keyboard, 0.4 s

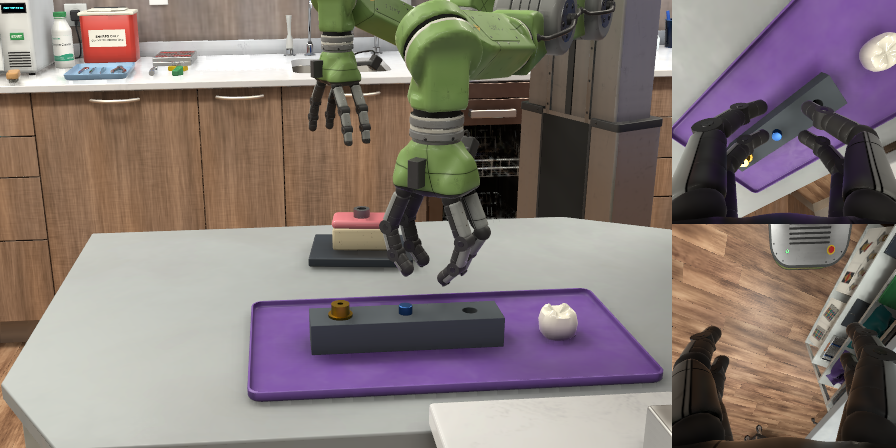R 0 341 1618, 0 100 0, 46 0 -89, 126, tips 18 -74 147, 18 74 147, -18 74 147, -18 -74 147. L 109 360 950, 0 100 1, 80 1 -60, 34, tips 19 25 146, 18 -25 147, -18 -24 146, -18 25 147. Base. Camera 449, 0 31 95, 100 1 0

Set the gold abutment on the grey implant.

L> d18 f2 s30 q30
